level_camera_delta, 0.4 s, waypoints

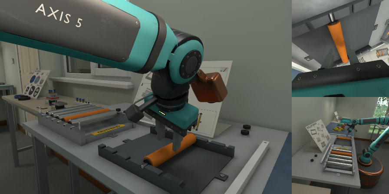R 54 180 437, 4 88 47, -70 -31 64, 38. Camera 248, 0 16 99, 100 1 0

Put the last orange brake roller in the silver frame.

R502543523
